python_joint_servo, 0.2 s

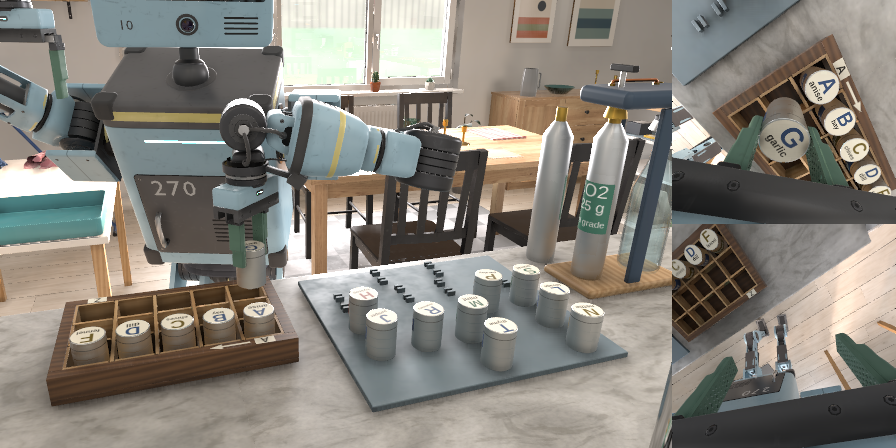R joints 155 42 -81 104 -47 115 -105, 344 -198 390, 0 0 -100, 0 -100 0, 110. L joints 115 42 -76 120 98 -102 -36, 410 164 145, 1 0 -100, 91 -42 0, 46. Torso joints 435. Base. Camera 1223 327 505, -94 -3 -35, -3 100 1
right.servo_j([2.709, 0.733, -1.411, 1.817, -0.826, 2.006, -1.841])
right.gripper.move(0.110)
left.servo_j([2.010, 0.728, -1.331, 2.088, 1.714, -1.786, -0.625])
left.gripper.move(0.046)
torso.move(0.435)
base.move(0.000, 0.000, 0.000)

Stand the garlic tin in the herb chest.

left.servo_j([1.992, 0.737, -1.335, 2.096, 1.697, -1.770, -0.629])
left.gripper.move(0.036)
